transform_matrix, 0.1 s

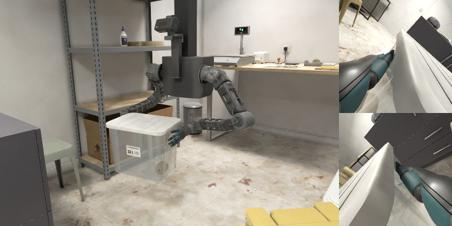R 274 -287 536, 9 95 -29, 99 -13 -11, 29, tips 60 104 71, 26 143 98, 4 154 102, -18 145 98. L 215 9 535, 44 -85 -30, -86 -49 12, 28, tips 55 -105 73, 25 -142 99, 4 -153 101, -18 -145 98. Base. Camera 1520 1027 1101, -77 -59 -24, -61 79 -2
right matrix: 0.138 0.986 0.090 0.274 0.279 -0.126 0.952 -0.287 0.950 -0.106 -0.293 0.536; gripper: 0.029; thumb: 0.060 0.104 0.071; index: 0.026 0.143 0.098; middle: 0.004 0.154 0.102; ring: -0.018 0.145 0.098
left matrix: 0.250 -0.864 0.437 0.215 -0.204 -0.489 -0.848 0.009 0.947 0.123 -0.298 0.535; gripper: 0.028; thumb: 0.055 -0.105 0.073; index: 0.025 -0.142 0.099; middle: 0.004 -0.153 0.101; ring: -0.018 -0.145 0.098
base: 0.000 0.000 0.000

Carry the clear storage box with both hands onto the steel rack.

right matrix: 0.096 0.995 0.038 0.273 0.327 -0.067 0.943 -0.276 0.940 -0.078 -0.332 0.540; gripper: 0.045; thumb: 0.077 0.087 0.081; index: 0.027 0.141 0.100
left matrix: 0.229 -0.890 0.394 0.217 -0.256 -0.445 -0.858 -0.002 0.939 0.095 -0.330 0.539; gripper: 0.043; thumb: 0.073 -0.088 0.081; index: 0.026 -0.140 0.101; middle: 0.003 -0.154 0.101; ring: -0.018 -0.145 0.097
